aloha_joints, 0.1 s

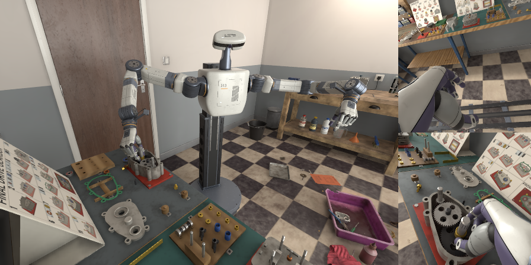R joints 61 124 -93 116 113 -16 11, 318 -556 914, 20 34 -92, 87 -49 0, 15, tips 15 26 124, 15 68 126, 6 44 71, -10 40 63, -22 40 57. L joints 74 73 -63 85 116 -75 -24, 533 380 1025, -19 -24 -95, -77 64 -1, 41, tips 15 -8 124, 15 -85 126, 7 -44 74, -10 -40 66, -22 -39 60. Torso joints 670. Base. Camera 1119 -567 1379, -85 32 -41, 35 94 1
[1.286, 1.267, -1.097, 1.486, 2.025, -1.308, -0.423, 0.43, 0.015, -0.008, 0.124, 0.015, -0.085, 0.126, 0.007, -0.044, 0.074, -0.010, -0.040, 0.066, -0.022, -0.039, 0.060, 1.060, 2.170, -1.628, 2.023, 1.966, -0.284, 0.192, 0.16, 0.015, 0.026, 0.124, 0.015, 0.068, 0.126, 0.006, 0.044, 0.071, -0.010, 0.040, 0.063, -0.022, 0.040, 0.057, 0.670, 0.000, 0.000, 0.000]

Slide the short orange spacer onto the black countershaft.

[1.286, 1.267, -1.097, 1.485, 2.026, -1.308, -0.424, 0.43, 0.015, -0.009, 0.124, 0.015, -0.085, 0.126, 0.007, -0.044, 0.075, -0.010, -0.040, 0.066, -0.021, -0.039, 0.060, 1.059, 2.183, -1.607, 2.030, 1.970, -0.303, 0.197, 0.15, 0.015, 0.027, 0.124, 0.015, 0.068, 0.126, 0.006, 0.044, 0.073, -0.010, 0.040, 0.064, -0.021, 0.040, 0.058, 0.670, 0.000, 0.000, 0.000]
